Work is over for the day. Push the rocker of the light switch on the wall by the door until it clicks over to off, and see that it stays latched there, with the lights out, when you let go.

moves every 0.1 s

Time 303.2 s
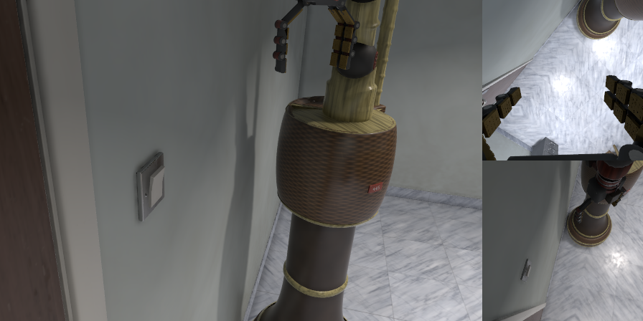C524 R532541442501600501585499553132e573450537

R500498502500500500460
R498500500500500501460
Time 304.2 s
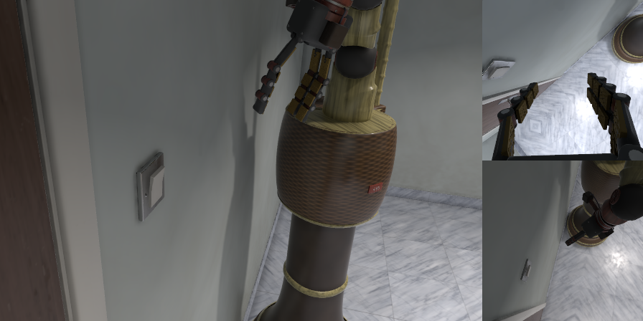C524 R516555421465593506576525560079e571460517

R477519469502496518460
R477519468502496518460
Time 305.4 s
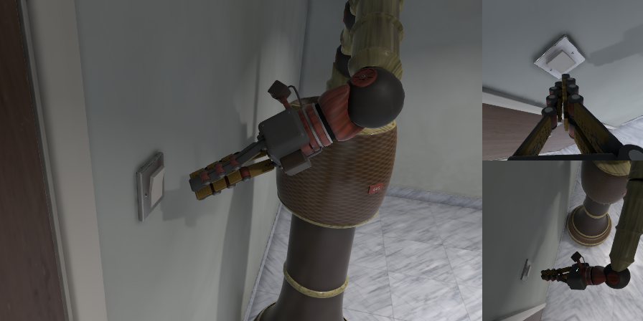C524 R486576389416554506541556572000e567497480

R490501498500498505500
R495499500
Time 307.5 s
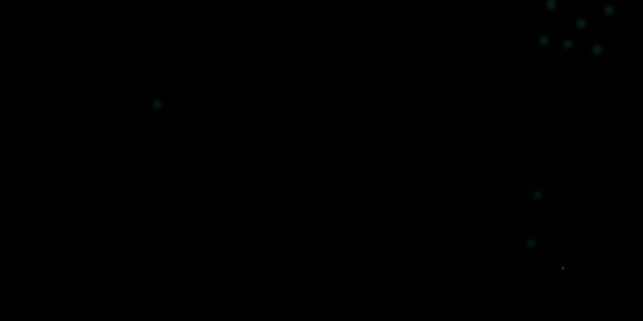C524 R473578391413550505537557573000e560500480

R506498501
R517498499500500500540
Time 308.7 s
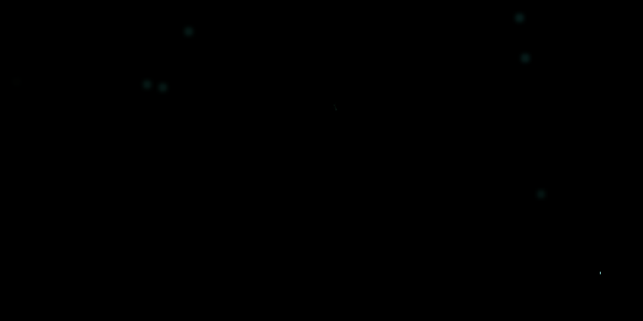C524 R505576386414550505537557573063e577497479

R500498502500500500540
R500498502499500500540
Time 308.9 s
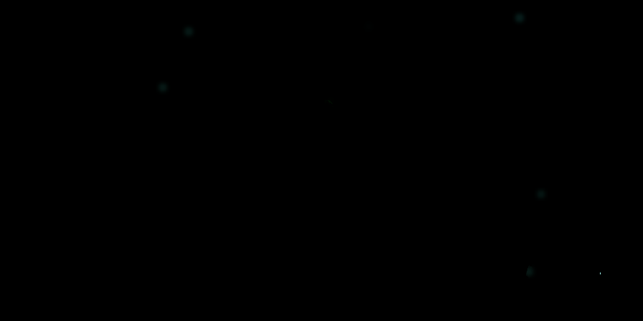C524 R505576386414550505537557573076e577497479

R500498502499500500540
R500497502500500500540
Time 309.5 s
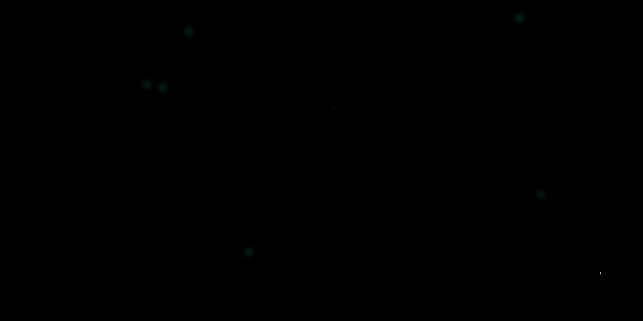C524 R505576386414550504537557573131e577497479

R501496505
hold
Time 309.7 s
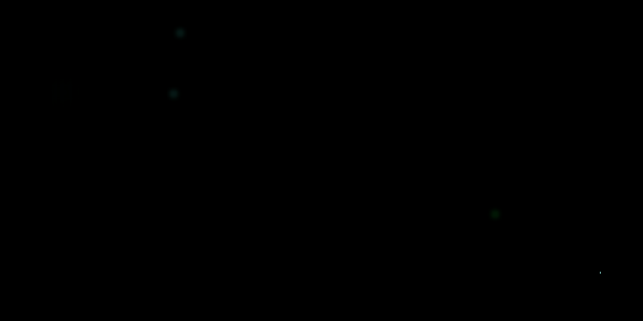C524 R505575386414550504537557573132e577496480

hold
hold
hold
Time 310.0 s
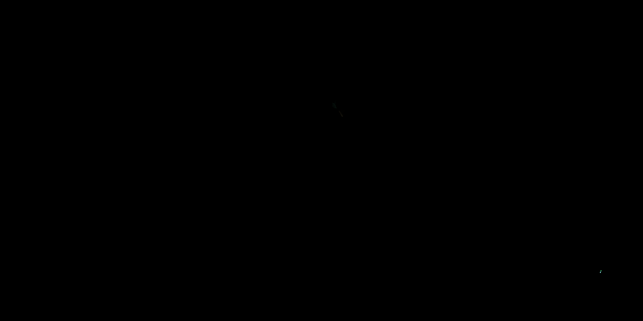C524 R505575387414550504537557573132e577496480

hold
hold
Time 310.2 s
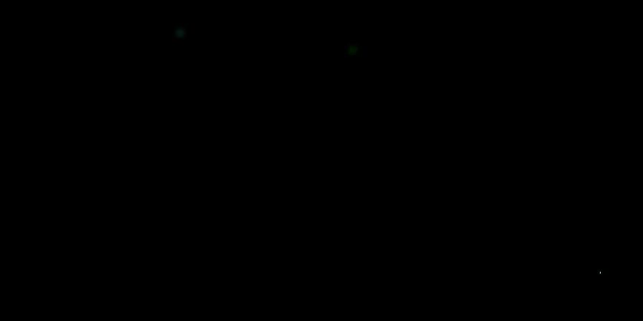C524 R505575386414550504537557573132e577496480

hold
hold
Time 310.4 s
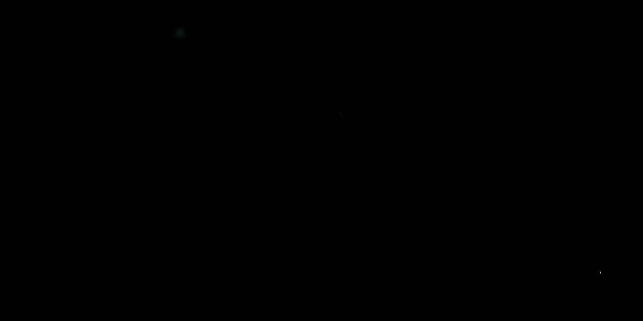C524 R505575386414550504537557573132e577496480

hold
hold
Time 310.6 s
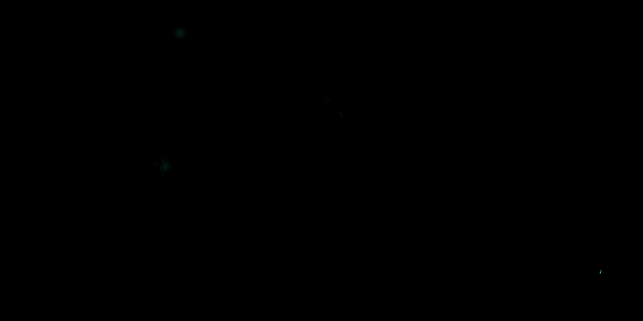C524 R505575387414550504537557573132e577496480

hold
hold
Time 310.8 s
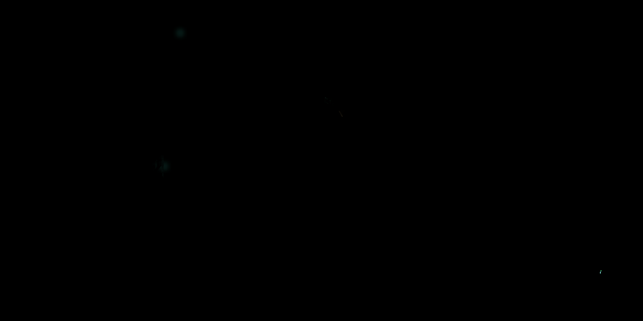C524 R505575387414550504537557573132e577496480

done
